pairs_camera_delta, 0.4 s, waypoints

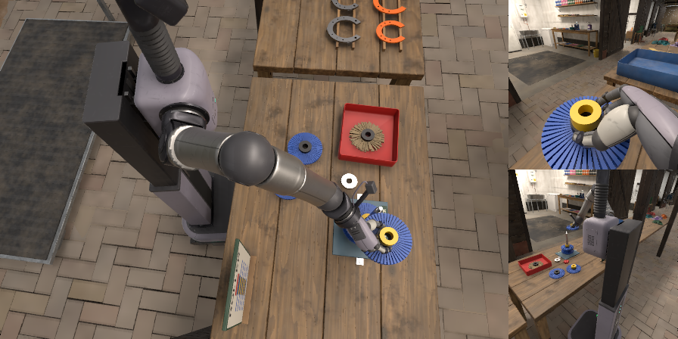R 327 170 821, 79 14 60, 12 92 -38, 26, tips 12 12 104, 13 64 105, 5 38 53, -9 36 47. Base. Camera 1141, -8 -37 -92

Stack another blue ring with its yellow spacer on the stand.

position x=+6 y=-78 z=+21 rotation rx=-0.3 ry=-2.0 rz=-4.9 grip=-15 thumb thumb_x=+1 thumb_y=+16 thumb_z=-3 index index_x=+1 index_y=-17 index_z=-4 middle middle_x=+0 middle_y=-1 middle_z=+1 ring ring_x=+0 ring_y=-1 ring_z=+0 | base forward=+0 left=+0 turn_left=+0.0
